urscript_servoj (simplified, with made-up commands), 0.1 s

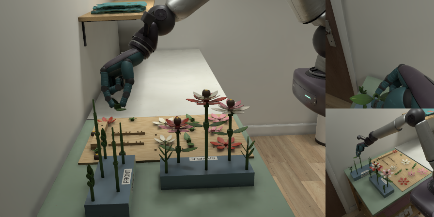R joints -5 41 14 81 23 18 4, 681 250 262, -2 50 -86, 100 1 -2, 3, tips 15 35 125, 16 60 126, 6 44 65, -10 42 58, -22 41 52. Torso joints 711. Base. Camera 572 1075 532, 0 -94 -33, -100 1 -4
servoj([-0.0925, 0.7087, 0.2437, 1.4106, 0.3963, 0.3085, 0.0616])
rq_move(248)
set_thumb([0.015, 0.035, 0.125])
set_index([0.016, 0.060, 0.126])
set_middle([0.006, 0.044, 0.065])
set_ring([-0.010, 0.042, 0.058])
set_little([-0.022, 0.041, 0.052])
set_torso([0.711])
set_base([0.000, 0.000, 0.0000])

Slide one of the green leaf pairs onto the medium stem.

servoj([-0.3022, 0.7640, 0.0296, 1.3436, 0.3786, 0.2510, 0.2805])
rq_move(255)
set_thumb([0.016, 0.042, 0.123])
set_index([0.017, 0.053, 0.124])
set_ring([-0.010, 0.041, 0.058])
set_little([-0.021, 0.040, 0.053])
set_base([0.000, 0.000, 0.0001])
